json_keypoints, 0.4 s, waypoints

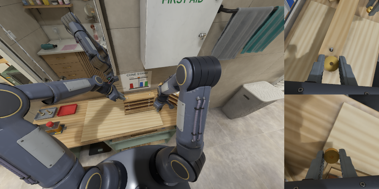R 412 -231 91, 0 0 -100, -48 88 0, 27. L 489 32 221, 15 -55 -82, -96 -27 0, 25. Base. Camera 49 -16 743, 63 -13 -76, -20 -98 0
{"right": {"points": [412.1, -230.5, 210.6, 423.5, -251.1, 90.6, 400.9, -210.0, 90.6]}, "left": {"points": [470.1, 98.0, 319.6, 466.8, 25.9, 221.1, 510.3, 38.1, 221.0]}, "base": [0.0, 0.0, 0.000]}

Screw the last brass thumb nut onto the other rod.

{"right": {"points": [435.8, -243.1, 264.8, 451.3, -253.8, 144.8, 419.9, -231.9, 144.8]}, "left": {"points": [470.2, 98.1, 319.6, 470.7, 27.0, 221.1, 506.5, 37.2, 221.0]}}
